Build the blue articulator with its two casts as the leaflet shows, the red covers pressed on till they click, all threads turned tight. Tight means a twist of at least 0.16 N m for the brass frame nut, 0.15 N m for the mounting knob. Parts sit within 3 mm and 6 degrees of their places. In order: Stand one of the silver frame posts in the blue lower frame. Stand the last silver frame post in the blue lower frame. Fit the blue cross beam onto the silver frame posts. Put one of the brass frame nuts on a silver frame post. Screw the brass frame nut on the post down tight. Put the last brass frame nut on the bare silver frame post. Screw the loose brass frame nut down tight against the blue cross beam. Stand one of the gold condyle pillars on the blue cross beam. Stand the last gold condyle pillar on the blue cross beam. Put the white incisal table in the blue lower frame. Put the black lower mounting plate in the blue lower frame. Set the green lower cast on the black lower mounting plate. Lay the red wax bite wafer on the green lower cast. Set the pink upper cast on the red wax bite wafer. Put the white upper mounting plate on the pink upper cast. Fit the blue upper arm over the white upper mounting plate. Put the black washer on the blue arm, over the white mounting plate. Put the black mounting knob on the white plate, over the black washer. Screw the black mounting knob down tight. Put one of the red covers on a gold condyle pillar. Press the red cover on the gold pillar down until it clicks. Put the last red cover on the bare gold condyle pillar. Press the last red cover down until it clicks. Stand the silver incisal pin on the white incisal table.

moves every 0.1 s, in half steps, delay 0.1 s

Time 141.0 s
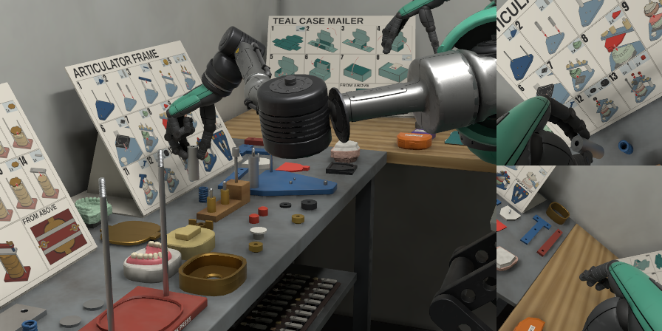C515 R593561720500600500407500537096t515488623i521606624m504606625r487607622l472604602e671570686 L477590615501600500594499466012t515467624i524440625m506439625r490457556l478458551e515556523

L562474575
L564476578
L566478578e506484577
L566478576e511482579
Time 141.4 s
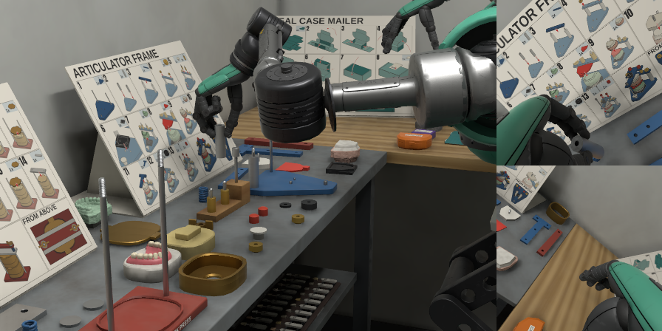C515 R593561720500600500407500537096t515488623i521606624m504606625r487607622l472604602e671570686 L490585631501600500594499466012t515467624i524440625m506439625r490457556l478458551e515553538

L564478576e516482578
L564478578e520482576
L564482576
L562480573
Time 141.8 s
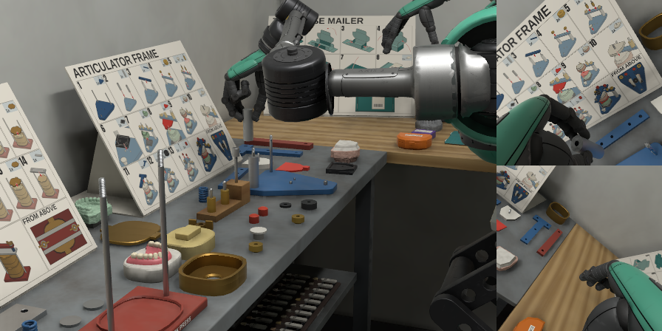C515 R593561720500600500407500537096t515488623i521606624m504606625r487607622l472604602e671570686 L503581647500600500594499466012t515467624i524440625m506439625r490457556l478458551e519550555

L553486561
L540492546e522478544
L522498524
L507498509t500491497
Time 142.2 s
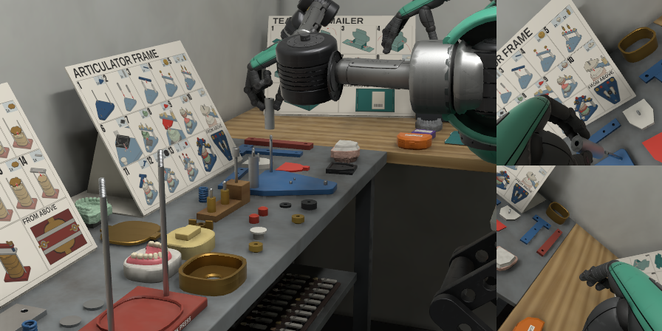C515 R593561720500600500407500537096t515488623i521606624m504606625r487607622l472604602e671569686 L511579658500600499594500466012t515467624i524440625m506439625r490457556l478458551e523546565

Lt500492497m500504498
hold
Lt500491497m500505498
hold
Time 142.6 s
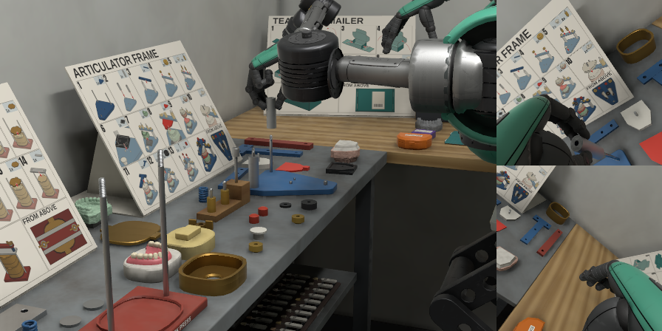C515 R593561720500600500407500537096t515488623i521606624m504606625r487607622l472604602e671569686 L511579658500600500594500466012t515467624i523441625m507439625r490457556l478458551e523546565

hold
L500502498
L500506498502500502500
L498510500
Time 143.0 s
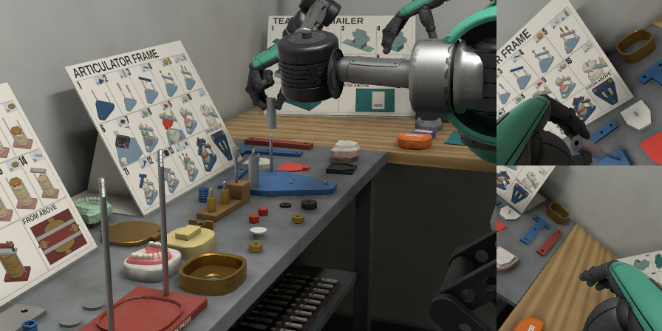C515 R593561720500600500407500537096t515488623i521606624m504606625r487607622l472604602e671569686 L511580658500600500594500466012t514467624i523441625m507439625r490457556l478458551e523547565

L498510500502500502500
L498510498502500502500
L500510498t502491498
L500510500
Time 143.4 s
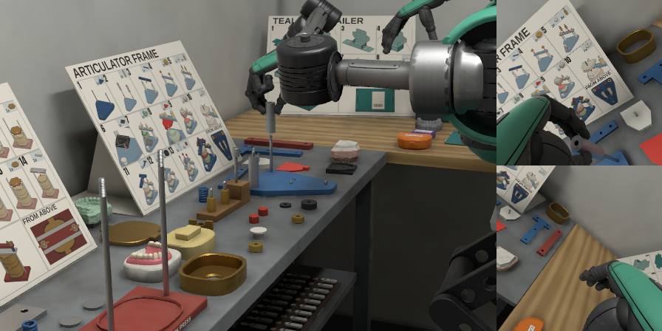C515 R593561720500600500407500537096t515488623i521606624m504606625r487607622l472604602e671570686 L511582658498600501594502466012t515467624i523441625m507439625r490457556l478458551e523548564

L500508500
L500506500
L500506500
L500506500
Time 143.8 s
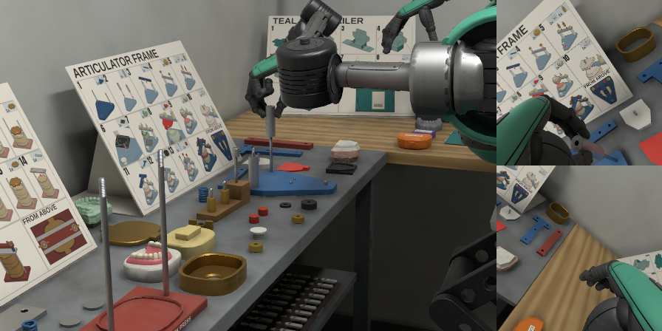C515 R593561720500600500407500537096t515488623i521606624m504606625r487607622l472604602e671569686 L511583658498600501594502466012t515467624i524440625m507439625r490457556l478458551e523549564

L500508500
L500508500
L500506500
L498502498
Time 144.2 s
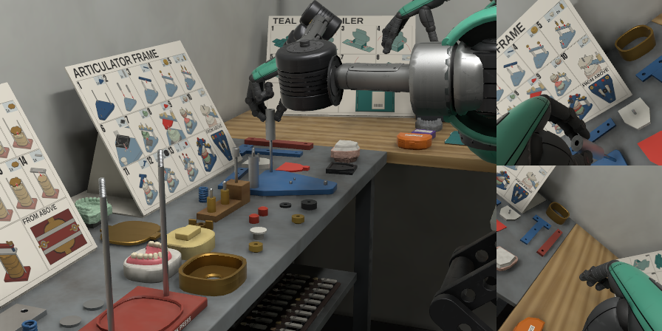C515 R593561720500600500407500537096t515488623i521606624m504606625r487607622l472604602e671569686 L511585658498600501594502466012t515467624i524440625m507439625r490457556l478458551e523550564

L500502496
hold
L502502500
hold
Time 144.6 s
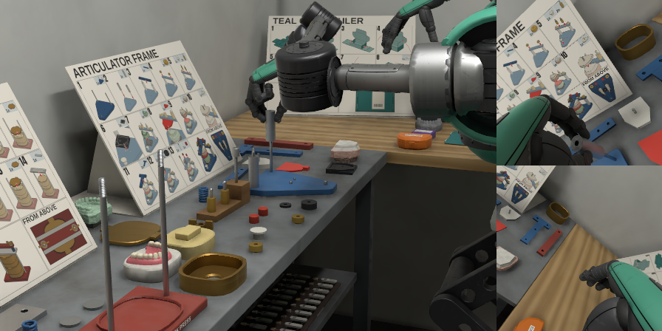C515 R593561720500600500407500537096t515488623i521606624m504606625r487607622l472604602e671570686 L511586657498600501594502466012t515467624i524440625m507439625r490457556l478458551e523550564

L502500502
L500500502
L498502502
L498502500
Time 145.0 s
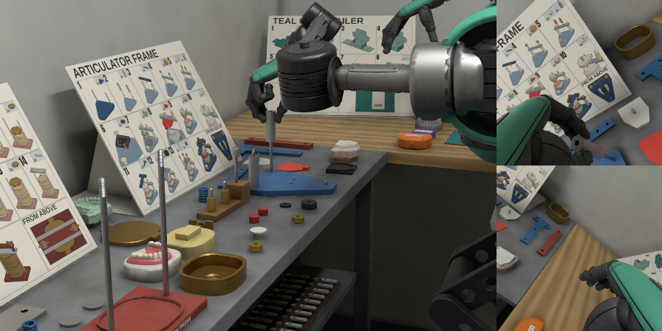C515 R593561720500600500407500537096t515488623i521606624m504606625r487607622l472604602e671569686 L511586658498600501594502466012t515467624i524440625m507439625r490457556l478458551e523550564

L500504498
L502506498
L502506498
L500504500
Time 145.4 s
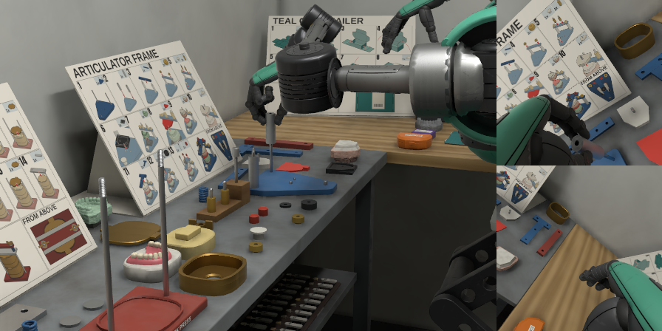C515 R593561720500600500407500537096t515488623i521606624m504606625r487607622l472604602e671569686 L511587658498600501594502466012t515467624i524440625m507439625r490457556l478458551e523551564

hold
L500500500
hold
hold
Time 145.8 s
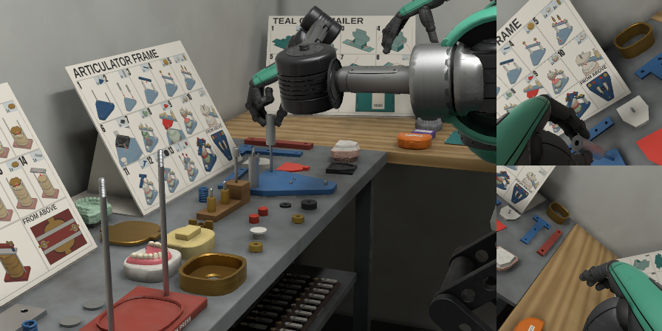C515 R593561720500600500407500537096t515488623i521606624m504606625r487607622l472604602e671569686 L511588658498600501594502466012t515467624i524440625m507439625r490457556l478458551e523551564

L500516498
L500534498
L500542500
L500542500
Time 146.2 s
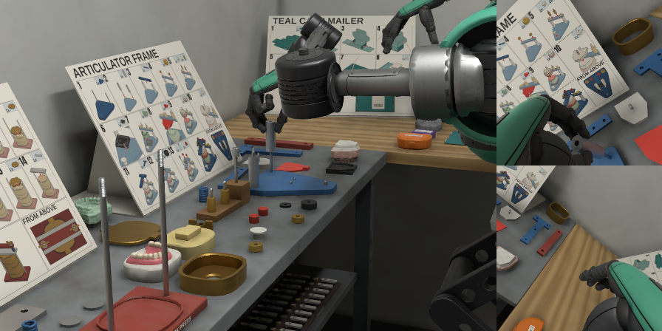C515 R593561720500600500407500537096t515488623i521606624m504606625r487607622l472604602e671570686 L511593658498600501594502466012t515467624i524440625m507439625r490457556l478458551e523554563

L500540500e500514498
L500540500e500512498
L500530500
L500520500
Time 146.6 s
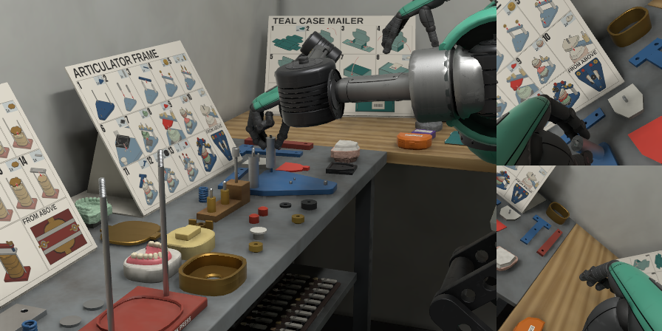C515 R593561720500600500407500537096t515488623i521606624m504606625r487607622l472604602e671570686 L511601658499600501594502466012t515467624i524440625m507439625r490457556l478458551e523557563

L502510500
hold
L500502500
L500502500
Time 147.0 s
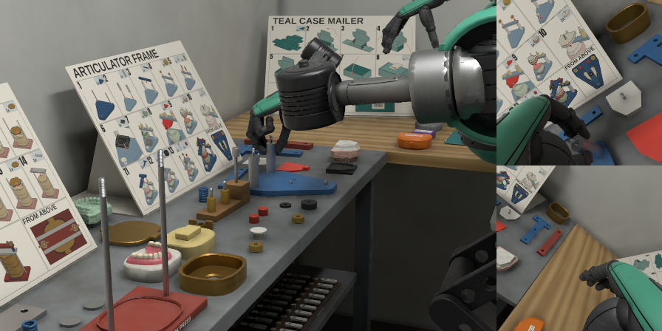C515 R593561720500600500407500537096t515488623i521606624m504606625r487607622l472604602e671570686 L511603658498600501594502466012t515467624i524440625m507439625r490457556l478458551e523558563

hold
Lt500489497i499505498m499506498
Lt501487495i499506497m499507497
L502500498t501486495
L504500498t501485495i499507498m500508497
L508500497t500491498i499505499m500506498
L510500497
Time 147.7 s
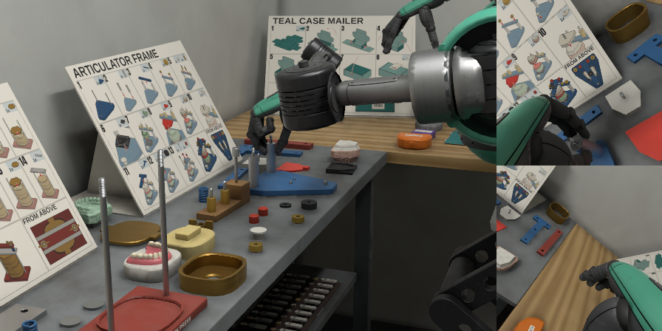C515 R593561720500600500407500537096t515488623i521606624m504606625r487607622l472604602e671570686 L511603657498600501594502466011t515466624i524440625m506440625r490457556l478458551e523558563

L514500495t501491498i499507498m500507497
L519502494t501490497i498509497m500509496
Lt501490497i498511497m500511496
Li497512496
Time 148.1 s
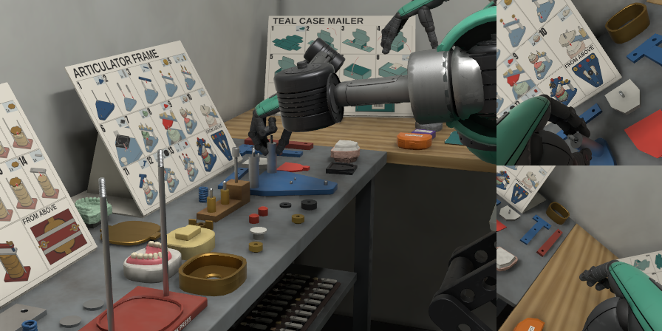C515 R592561720500600500407500537096t515488623i521606624m504606625r487607622l472604602e671570686 L513603657498600502594503466011t516463623i525438626m506438626r490457556l478458551e523558562

L504500498t500492497
L500502500i498510497m499510496
Lt500493497i498509497
Lt501491497i498509497
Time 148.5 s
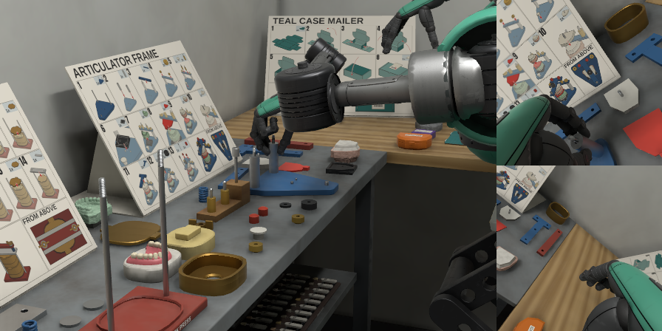C515 R593561720500600500407500537096t515488623i521606624m504606625r487607622l472604602e671570686 L513603657498600502594502466011t515465624i524440625m506440625r490457556l478458551e523558562

hold
Lt501489497i498509497
Lt501488496i498510496m500509496
L506500495
L513500493
L517500491
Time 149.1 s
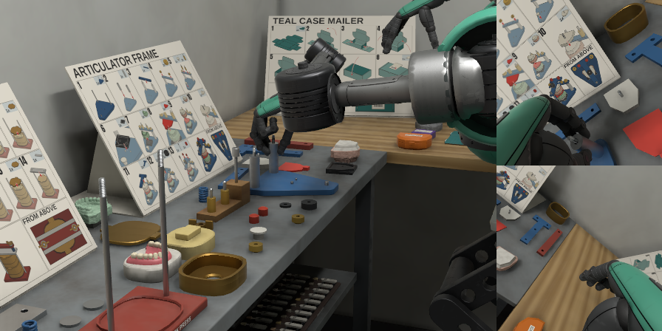C515 R593561720500600500407500537096t515488623i521606624m504606625r487607622l472604602e671570686 L513603657498600502594502466010t515464623i524439625m505440625r490457556l478458551e523558562

L519500492
hold
hold
L502500496
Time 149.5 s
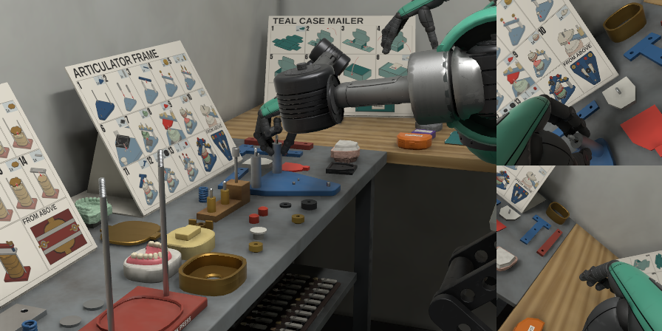C515 R593561720500600500407500537096t515488623i521606624m504606625r487607622l472604602e671570686 L515603656498600502594502466010t516464623i524439625m505440625r490457556l478458551e523558562

L498500500
L496500500
L498500498
hold
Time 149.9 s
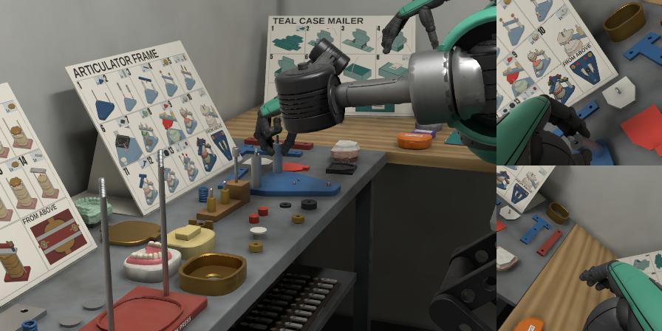C515 R593561720500600500407500537096t515488623i521606624m504606625r487607622l472604602e671570686 L515603656498600501594502466010t515465623i524440625m505441625r490457556l478458551e523559562

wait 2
R496500498
R486502497498498502500
R476504496498496504500e487506507
R468504493496496504500e479508512
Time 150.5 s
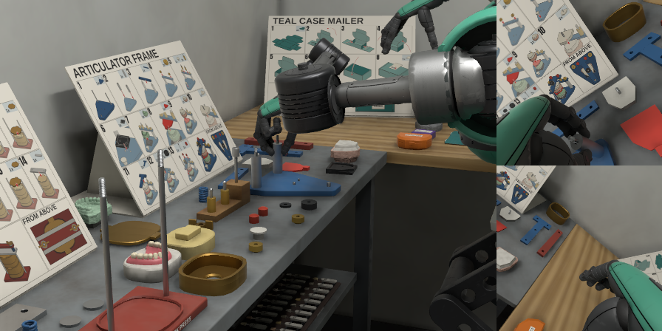C515 R591561720499600499407500536096t515488623i521606624m504606625r487607622l472604602e670570687 L515603656498600501594502466010t515465623i524440625m505441625r490457556l478458551e523558562

R461504491496494504500e477508514
R453506488496494504500e475504516
R445506485496492506500e466502519
R437504483494492505500e464502521
